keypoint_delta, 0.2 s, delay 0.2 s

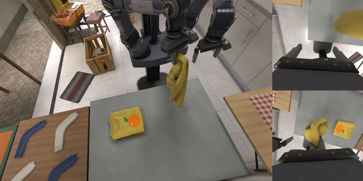R 113 435 399, 9 98 -15, -85 0 -53, 6. L 305 565 524, 0 100 0, -98 0 -20, 110. Base. Camera 911, -12 85 52, 99 14 0

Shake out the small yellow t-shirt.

R501404500504501503496501498 L500500500500500501500500500
